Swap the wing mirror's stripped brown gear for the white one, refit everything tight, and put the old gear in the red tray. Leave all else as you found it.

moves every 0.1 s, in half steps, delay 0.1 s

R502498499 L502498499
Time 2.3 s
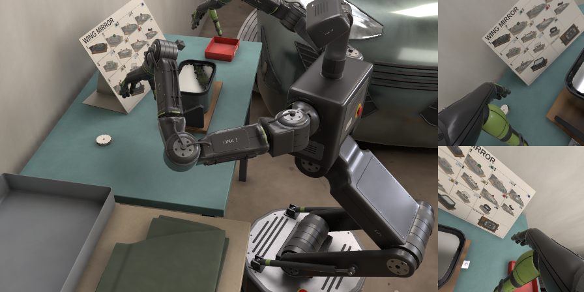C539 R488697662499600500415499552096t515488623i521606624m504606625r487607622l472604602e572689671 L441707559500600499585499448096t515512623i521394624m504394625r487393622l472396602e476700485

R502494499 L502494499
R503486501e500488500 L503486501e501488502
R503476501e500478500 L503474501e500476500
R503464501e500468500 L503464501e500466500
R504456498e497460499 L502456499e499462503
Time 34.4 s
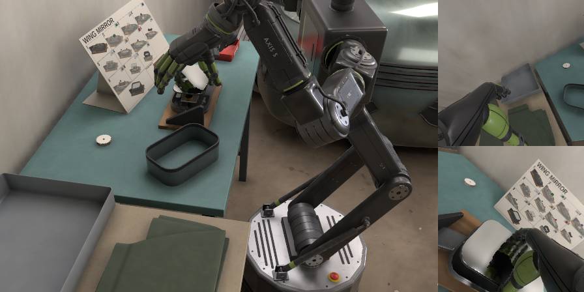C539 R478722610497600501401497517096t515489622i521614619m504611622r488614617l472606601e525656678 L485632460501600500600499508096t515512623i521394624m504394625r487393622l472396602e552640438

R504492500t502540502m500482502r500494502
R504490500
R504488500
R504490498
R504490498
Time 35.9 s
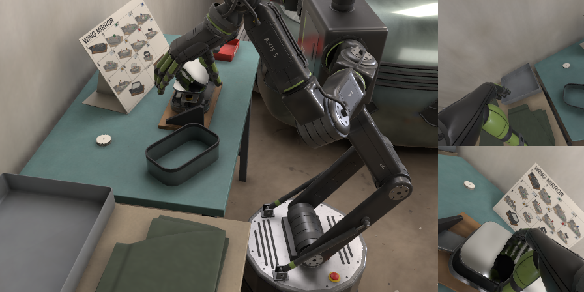C539 R478718610497600501402497517096t515487622i521614620m504610623r488613617l472605602e525654679 L485632460501600500600499508096t515512623i521394624m504394625r487393622l472396602e552640438

R502498499
hold
hold
hold
R503478501
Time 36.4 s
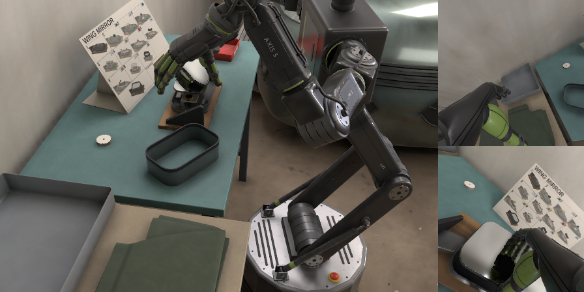C539 R478718610497600501402497517096t514487622i521613620m504610623r488613617l472605602e525654678 L485632460501600500600499508096t515512623i521394624m504394625r487393622l472396602e552640438

R502460495500498500500
R499458474498492501500t499541502r500494502
R498466446498482501500
R497478418498472501500e456484454
R496490397497466499500
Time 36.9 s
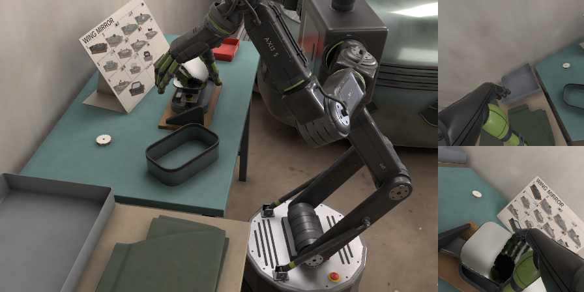C539 R478710602497600500400497508096t514487622i521613620m504610623r488613617l472605602e522651676 L485631460501600500600499508096t515512623i521394624m504394625r487393622l472396602e552640438

R495498391497464499500
R497500390497462499500
R497496390497462499500
R495496391496464500500
R495498391496464500500t500540502i499468507m501483502r500494502
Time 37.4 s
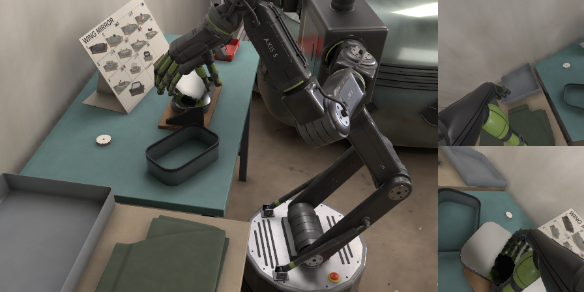C539 R476709571499600498404498474096t514487622i521613620m504610623r488613617l472605602e508650658 L485632460501600500600499508096t515512623i521394624m504394625r487393622l472396602e552640438

R495498391496462502500
R495496391497462499500e473496418
R494496391497464499500
R494498398496466500500
R496504406496468500500
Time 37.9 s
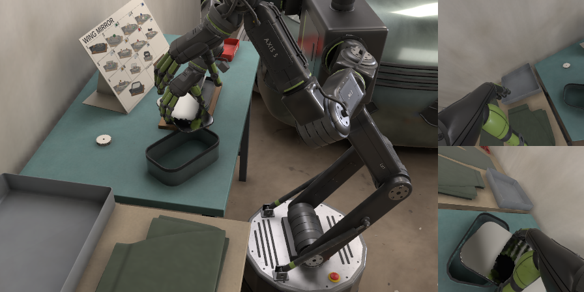C539 R474710541501600496418499443096t515487622i521613620m504610623r488613618l472605602e500650636 L485632459501600500600499508096t515512623i521394624m504394625r487393622l472396602e552640438

R496520427497474499500
R499538448498482501500
R499548472498490501500
R500548491498496501500
R501536502
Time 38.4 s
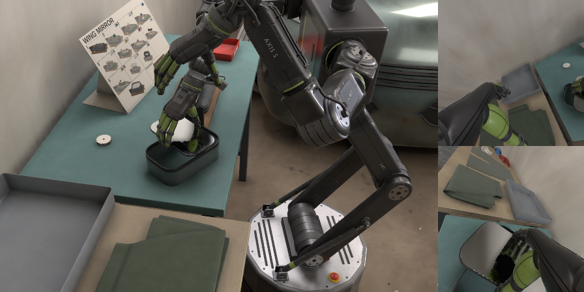C539 R473718525503600495430499429096t515487622i521613620m504610623r488613618l472605602e498655621 L485632459501600500600499508096t515512623i521394624m504394625r487393622l472396602e552640438

R502522504
R502512504
hold
R501500502
Rt500539502i499467506r500493503
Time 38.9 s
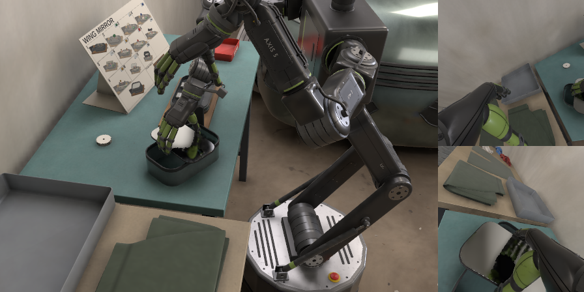C539 R473724525503600495430498429096t515487622i521613620m504610623r488613618l472605602e498659621 L485632460501600500600499508096t515512623i521394624m504394625r487393622l472396602e552640438

hold
hold
hold
Rr500492503
R503494503
hold
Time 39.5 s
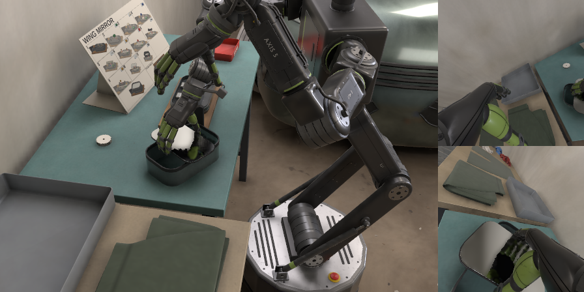C539 R473724525503600495430498429096t516487622i521613620m504610623r488612618l472605602e498659621 L485632460501600500600499508096t515512623i521394624m504394625r487393622l472396602e552640438

hold
Rt497539502
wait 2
R502500504
R502504504
R503506501
R503504501
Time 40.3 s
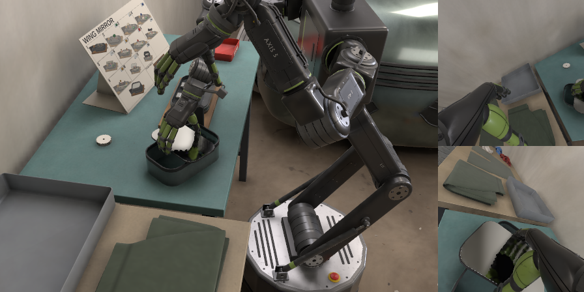C539 R473724525503600495430498429096t516486622i521613620m504610623r488612619l472605602e498660621 L485632460501600500600499508096t515512623i521394624m504394625r487393622l472396602e552640438

R503504503
R502504504t496539502i500467506
R502506504
R501506502
R503504501
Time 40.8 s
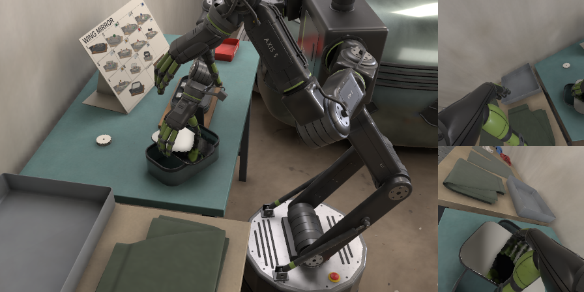C539 R473726525502600495430498429096t515486622i521613620m504610623r488612619l472605602e498661621 L485632460501600500600499508096t515512623i521394624m504394625r487393622l472396602e552640438

R503496503
hold
R501498502
hold
hold
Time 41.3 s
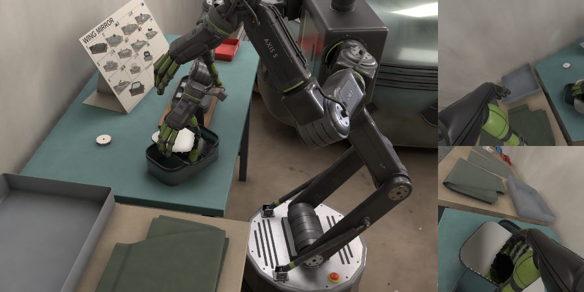C539 R473726525503600495430498429096t515486622i521613620m505610623r488612619l472605602e498661621 L485632459501600500600499508096t515512623i521394624m504394625r487393622l472396602e552640438

hold
Rt498519504i500483505m500492502r500496501
Rt499500500i500500501m500500501r500500501
Rt500498499i500502499m500502499r500502499l500502498
Rt500497498i500504497m500504497r500504497l500504497
Rt500494496i500510491m500509492r500510492l500513490
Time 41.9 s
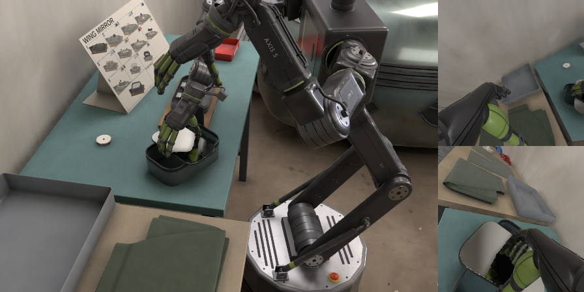C539 R473726525503600495430498429096t515483621i521615619m504612623r488614618l472605601e498661621 L485632460501600500600499508096t515512623i521394624m504394625r487393622l472396602e552640438

Rt501485490i500513489m500513490l500511492
Rt502489493i500506495m500509494r500507495l499509492
Rt499494496i500500501l499504496
Rt499500499
Rt499501500
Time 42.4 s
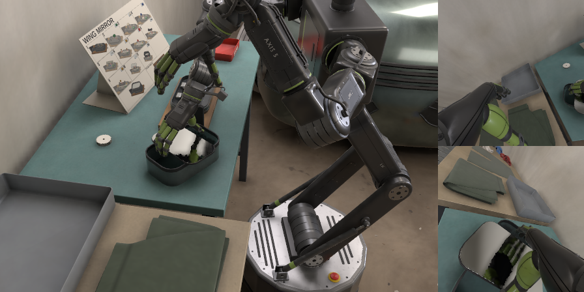C539 R473726525503600495430498429096t515470613i521624612m504624614r488624610l471617592e498661621 L485632460501600500600499508096t515512623i521394624m504394625r487393622l472396602e552640438

hold
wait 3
R501490502t500498498i500502498m500502498r500502498l499503496
R501474502
R502462504t500498499m500501499
R503458503
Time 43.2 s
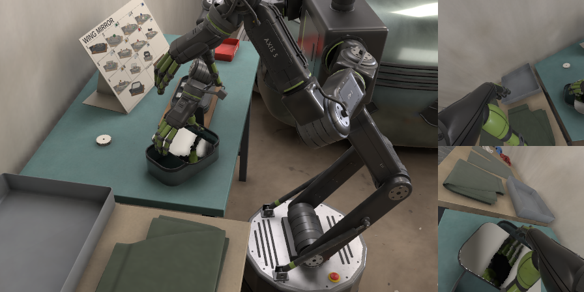C539 R473723525503600495430498429096t515469611i522625611m504626612r488626609l471618591e498658621 L485632460501600500600499508096t515512623i521394624m504394625r487393622l472396602e552640438

R503460501
R501468502
R501480502
hold
hold
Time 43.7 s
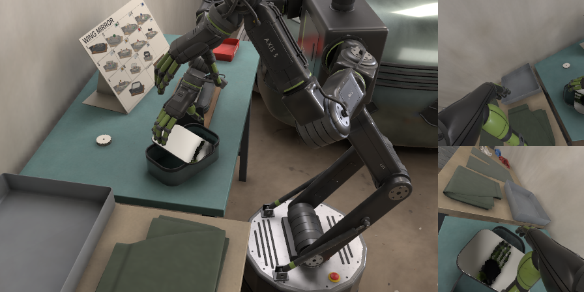C539 R473716525503600495430498429096t515468611i522625611m504625613r488626608l471619591e498655622 L485632460501600500600499508096t515512623i521394624m504394625r487393622l472396602e552640438

hold
Rt500501500i500499501
Rt500504503i500495505m500497502r500491504l499502498
Rt502510508i501488510m501491507r500455507l501481512
Rt501515510i502483511m502485510r501423484l505444512
Rt501515508i502485508m502485510r502429460l508424485
Rt501510505m501489506r502461453l506443457
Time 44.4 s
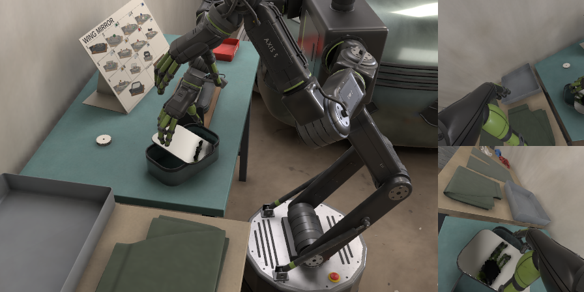C539 R473716525503600495430498429096t516480620i523611622m506614621r488562606l474580606e498655622 L485632460501600500600499508096t515512623i521394624m504394625r487393622l472396602e552640438

Rt499505502
Rt499502501m500498501r501499492l501497482
Rr500500498
Rt500502501i500498501m500498501r500500498l500500497
R502486505500504500500t500512501i500483501m500488500l500500497
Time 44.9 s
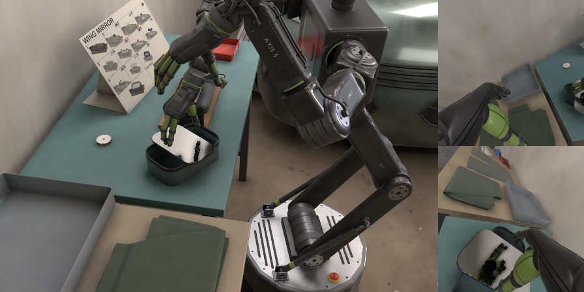C539 R473716525503600495430498429096t515488623i524606624m506606625r490541568l479539563e498655622 L485632460501600500600499508096t515512623i521394624m504394625r487393622l472396602e552640438

R501468508500510500500i500484501
R503462523500536500500t500514501i500488500m500489500
R505474541500570500500t500512500i500489500m500488500
R505486555501594502500t500513500i500488500m500488500
R504494557503604501500t500511500i500489500m500488500
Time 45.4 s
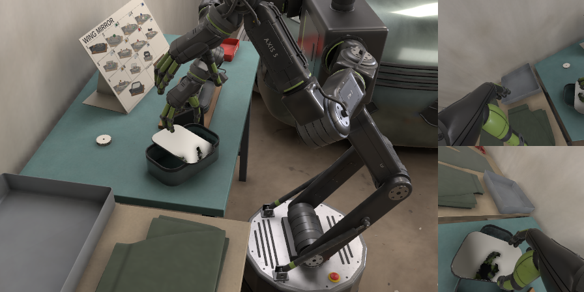C539 R474710531501600494409498459066t515506625i524585626m506589626r490540566l478539560e498651622 L485632460501600500600499508096t515512623i521394624m504394625r487393622l472396602e552640438

R504496559503608501500t500511500i500490500m500488500
R504498559504608498500t500510500i500495500m500489500
R504500559504608498500t500502500i500496500m500495500e504506450
R507500560504608498500t500502500m500497500e506472449
R505498561504608498500t500502499i500497499m500498499e509448450
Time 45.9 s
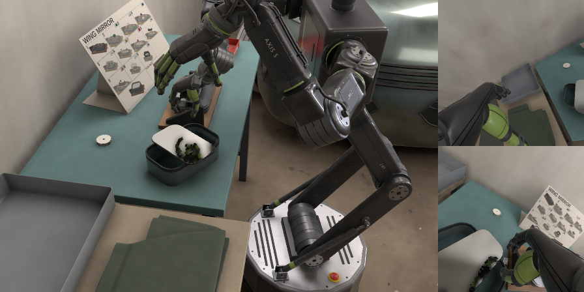C539 R474710547497600496415500553040t515519625i524573626m506574625r490540566l478539560e498651613 L485632459501600500600499508096t515512623i521394624m504394625r487393622l472396602e552640438

R503496562502608499500t500512498i499493499m500493498r500500498l501501498e508458464
R504496559502608499500t500505499i500497499m500497499r500500499l500500499e506482478
R504498559501608497500t501511498i500495499m500495499r500500498l500500498e503490488
R503500562501608497500t500495501i501504501m500504501r500500501l500500501e502484495
R503498562501608497500e503472503
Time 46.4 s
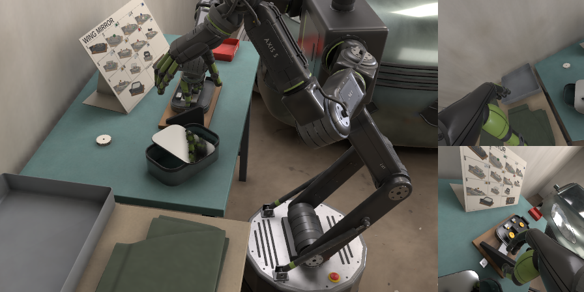C539 R475709563496600500499500600024t516529623i523567624m506568624r490540564l478539558e499643606 L485632459501600500600499508096t515512623i521394624m504394625r487393622l472396602e552639438

R502496560499608498500e499486522
R504496559499608498500e494506546
R505500561499608498500
R503500562499606498500
R503500562499606498500
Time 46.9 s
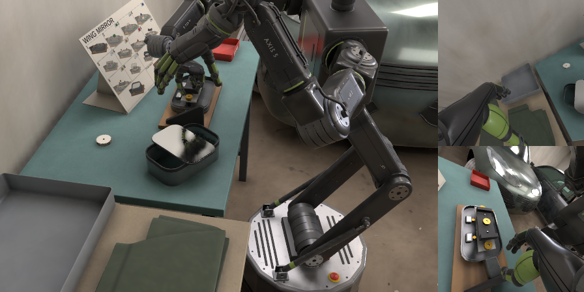C539 R476709578499600502584500554036t515521624i524572626m506572625r490540566l478539560e499640616 L485632460501600500600499508096t515512623i521394624m504394625r487393622l472396602e552640438

R505498561498606501500
R504498559498606501500
R504498559500606500500
R505498561500606500500
R505498561498606501500
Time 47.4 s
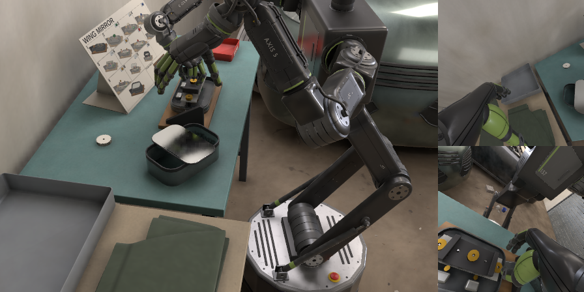C539 R476710594501600501591500458036t515521624i524572626m506572625r490540566l478539560e503642646 L485632460501600500600499508096t515512623i521394624m504394625r487393622l472396602e552640438

R504498559498604501500
R505498555500598500500
R505502546500586500500
R505506537500568500500
R502512525501546502500
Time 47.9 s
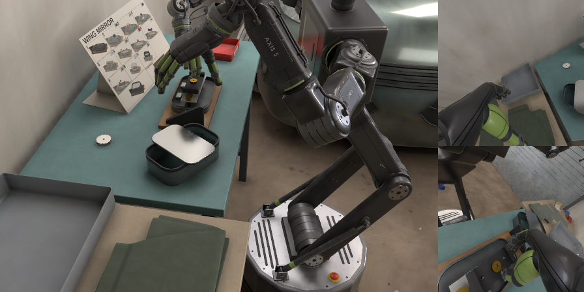C539 R477710609501600500520500402036t515521624i524572626m506572625r490540566l478539560e525641677 L485631460501600500600499508096t515512623i521394624m504394625r487393622l472396602e552640438

R501514513501524502500
R502514505
R503508501
R503502501500500500500
hold
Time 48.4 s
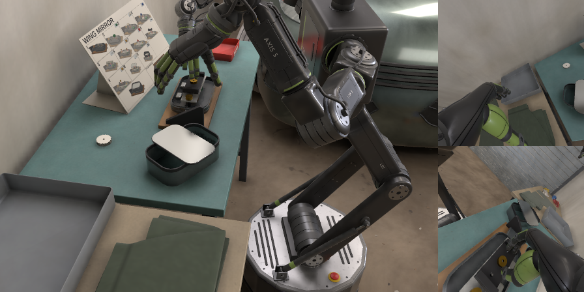C539 R477713611500600500509500400036t515521624i524572626m506572625r490540566l478539560e527642679 L485632460501600500600499508096t515512623i521394624m504394625r487393622l472396602e552640438

hold
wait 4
R502500499
hold
hold
R500500500
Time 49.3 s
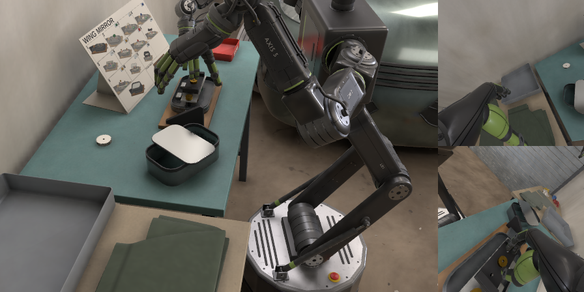C539 R477713611500600500509500400036t515521624i524572626m506572625r490540566l478539560e527642679 L485632460501600500600499508096t515512623i521394624m504394625r487393622l472396602e552640438

R501508502
R501518502
R501524502
R503524501t500505500i500494500m500496500
R503520501
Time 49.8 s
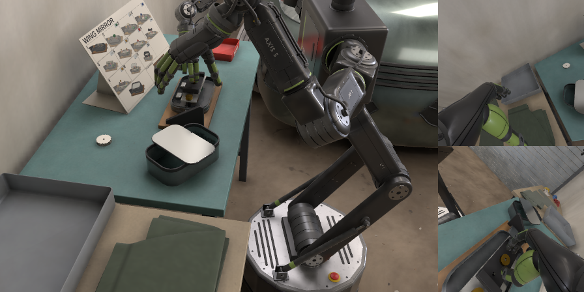C539 R477718611500600500509500400036t515521624i524572626m506572625r490540566l478539560e526643679 L485632460501600500600499508096t515512623i521394624m504394625r487393622l472396602e552640438

R503514501i500494500m500496500
R503506501t500504500i500494500m500496500
Ri500494500m500496500
R501498502t500503500i500494499m500496500
Rt500504500i499499499m500496500
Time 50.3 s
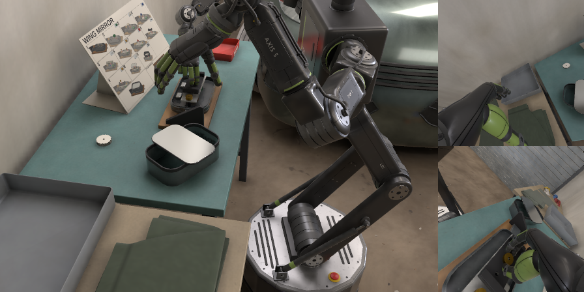C539 R477721611500600500509500400022t515528624i524563626m506566625r490540566l478539560e526645679 L485632460501600500600499508096t515512623i521394624m504394625r487393622l472396602e552640438

Rt500499500m500496500
Rm500495500
Rt500505499i499496499m500499499
Rt501515496i499492498m500495497r500500498l500500498
Rt502522493i498488496m499491495r500500497l501500497
Rt501519494i499489497m499492497
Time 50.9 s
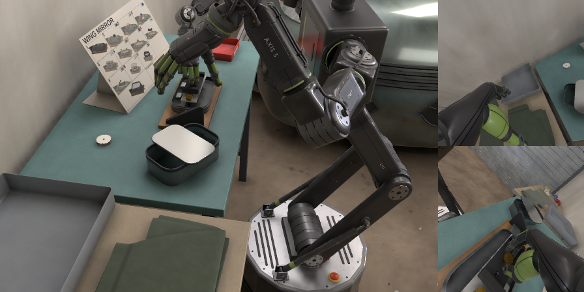C539 R477721611500600500509500400018t515530624i524563625m506562625r490540565l478539559e526645679 L485632460501600500600499508096t515512623i521394624m504394625r487393622l472396602e552640438

Rr500500497l501501497
Ri498488496r500500497
Rt502518494l500500498
Rt502519494m500492497r500500497l500500498
hold
R501498502500476500500t503520493i498488496r500501497l500501498
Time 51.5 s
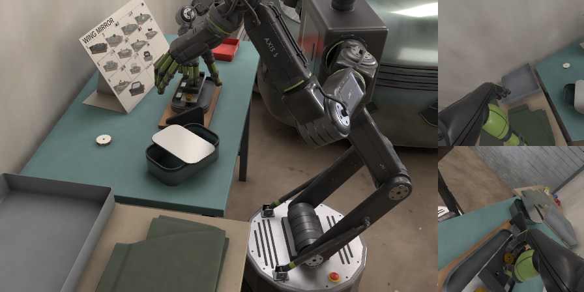C539 R477721611500600500509500400017t515530624i524563625m505562625r490540560l479540554e526645679 L485632460501600500600499508096t515512623i521394624m504394625r487393622l472396602e552640438

R501498502501434502500i498487496l500501498
R500498500500402500500t502520493m500491496e439508437
R500498500500392500500r500501499l500501498
R500498500500392500500
R501496502500392500500
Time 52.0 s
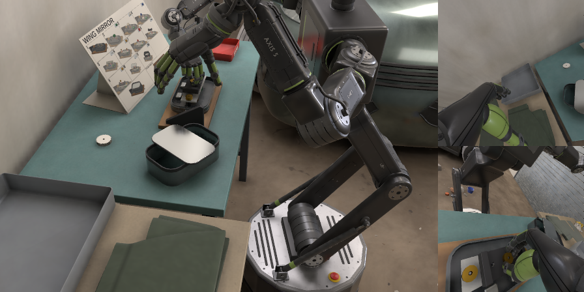C539 R477721611499600500566500425016t517532624i524563626m505561625r490541557l478541552e515647668 L485632460501600500600499508096t515512623i521394624m504394625r487393622l472396602e552640438

R501496502500390500500t499519493i497486495r499501499
R501498502500392500500e464494428
R501498502501392502500
R501496502501392502500
R501496502501390502500e486478458
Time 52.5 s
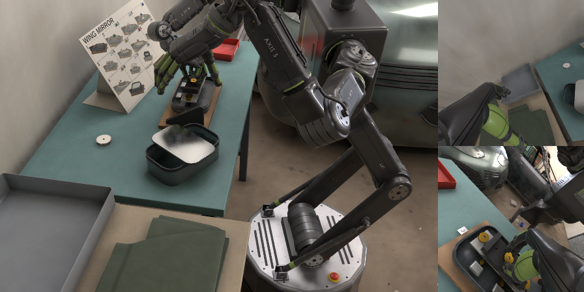C539 R477721611500600499599500515016t516532624i524563625m505562625r490542556l478542551e504647650 L485632460501600500600499508096t515512623i521394624m504394625r487393622l472396602e553640438

R501496502501392502500
R501496502501392502500
R501498502500392500500
R501498502500392500500
R501496502500392500500e511468515
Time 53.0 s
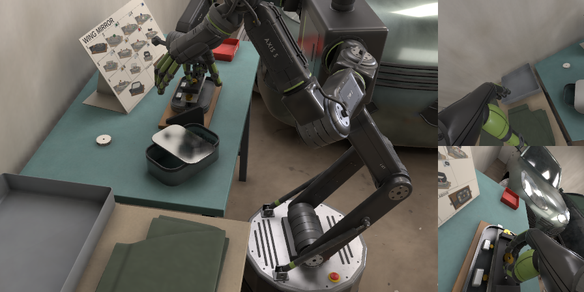C539 R477721610500600500539500592016t515531624i524563625m505562625r490542556l478542551e503641644 L485632459501600500600499508096t515512623i521394624m504394625r487393622l472396602e552640438

R501496502500392500500
R501498502498394501500
R501498502498394501500e530494563
R503498501500392500500e540516585
R503498501500392500500t500511497i499494498m501496498e553528599
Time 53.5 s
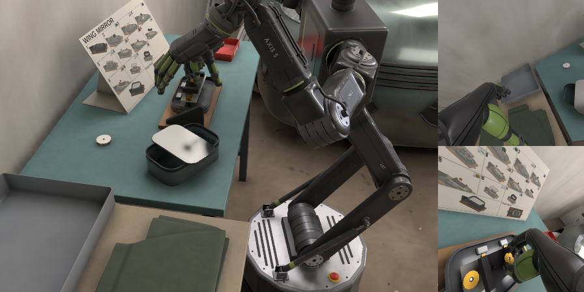C539 R477721610500600500443500582016t515531624i524562625m505561625r490542556l478542551e508635654 L485632460501600500600499508096t515512623i521394624m504394625r487393622l472396602e552640438

R501498502498392501500t499500500i500499500m500500501e567530602
R501498502498416501500t500498500i500502500m500502500e561526578
R503498503501458502500t500497500i500504500m499504500
R503498501t500496500i500505500m500505500
Rm500504500
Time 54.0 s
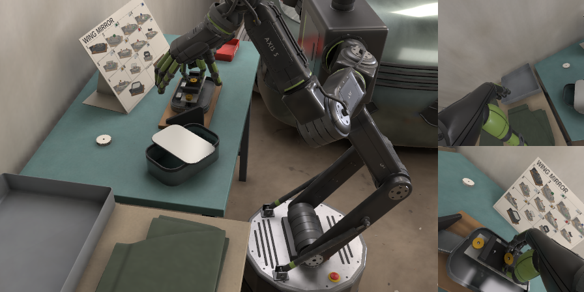C539 R477721611499600500401499517021t515528624i524564625m505564625r490542556l478542551e522641674 L485632460501600500600499508096t515512623i521394624m504394625r487393622l472396602e552640438

Rt500498500i500503500r500499502l500499501
Rm501502500r500499504l500498504
R503502503l501498506
R503504503r500499506l500500504
Rl501500502
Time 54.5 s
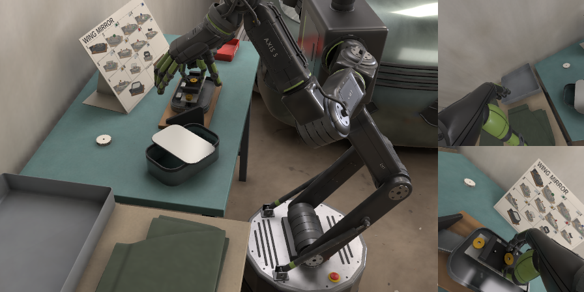C539 R477721611499600500401499517029t515525624i524569625m506568625r490541559l478540554e522641674 L485632460501600500600499508096t515512623i521394624m504394625r487393622l472396602e552640438

R501504502r500499505l500500502
Rr500500502
R503498501t501500500r500500502l500500502
hold
hold
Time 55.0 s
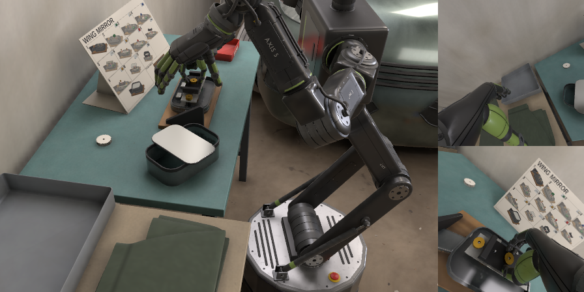C539 R477721611499600500402499517029t515525624i524569625m506569625r490540565l478540558e522642674 L485632460501600500600499508096t515512623i521394624m504394625r487393622l472396602e552640438

hold
Rl501499501
hold
R501498502500514500500
R501498502499552498500i499501500
R501498502499588498500
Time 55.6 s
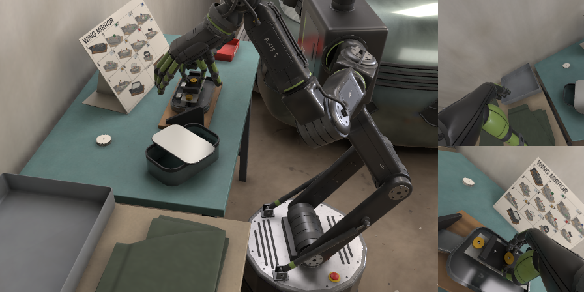C539 R477721611499600500402499521029t515524624i524569625m506569625r490540566l479539559e521642674 L485632460501600500600499508096t515512623i521394624m504394625r487393622l472396602e552640438

R501496502500602500500
R500496500503604501500e448512427
R502496499502606499500i501500500
R503498501502606499500e465504435
R503500503502604499500e473486438
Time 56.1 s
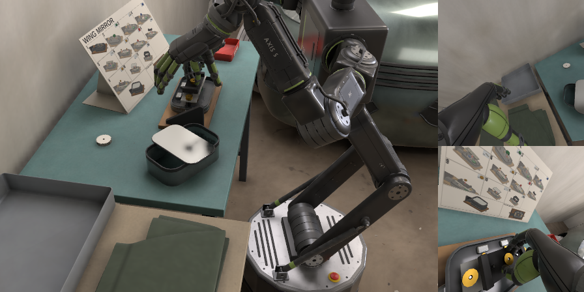C539 R477721610500600499456501590030t515524624i523570625m506569625r490540566l479539559e508645657 L485632459501600500600499508096t515512623i521394624m504394625r487393622l472396602e553639438

R501496502502604499500e480490450
R501496502502604499500e487492460
R501496502500604500500
R499496503500604500500e496510491
R502500504500604500500
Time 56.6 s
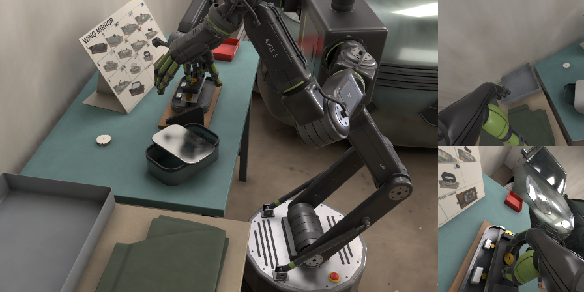C539 R477720610500600500550500587030t515524624i524570625m506569625r490540566l479539559e503644645 L485632459501600500600499508096t515512623i521394624m504394625r487393622l472396602e552640438

R501500502502602499500
R502500504500602500500t500504500i500495500m500496500
R502498504500604500500
R503498503500604500500i500495500m500495500
R503498503500602500500t500503500i500495500m500495500
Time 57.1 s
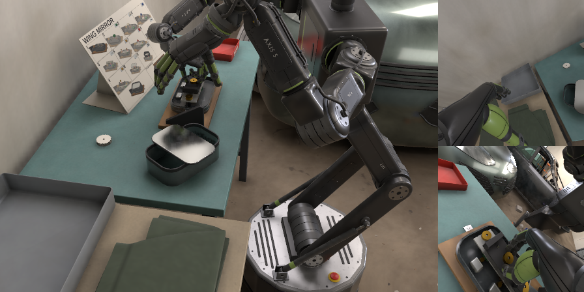C539 R477721611500600500600500507024t515527624i524566625m506566625r490540566l479539559e505649651 L485632460501600500600499508096t515512623i521394624m504394625r487393622l472396602e552640438

R502498504500590500500t500503500i499500500m501500500e531498556
R502498504500552500500t500503500
Rt501505499i499496499m500497499
Rt502513496i499491497m499490496r500500497l500501498
R503498501500500500500t502521493i499487496m499487495l501500497
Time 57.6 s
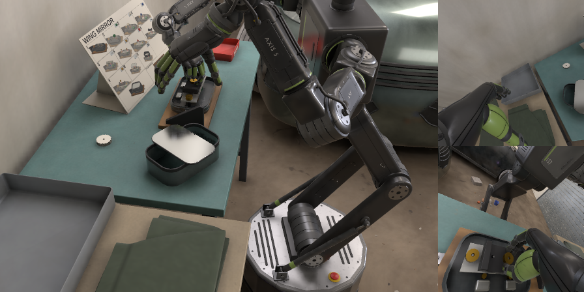C539 R477721611501600500585499448021t515529624i523565625m507565625r490540566l479539559e510649661 L485631460501600500600499508096t515512623i521394624m504394625r487393622l472396602e553640438

R503498501r500500497l501500497
Rt503521493r500500497l501501498
R501498502499486503500r500500497l501501498
R501498502499446503500t503520493l500500498
R503498501500410500500t502514496i498492498m500493498r500500497l500500498
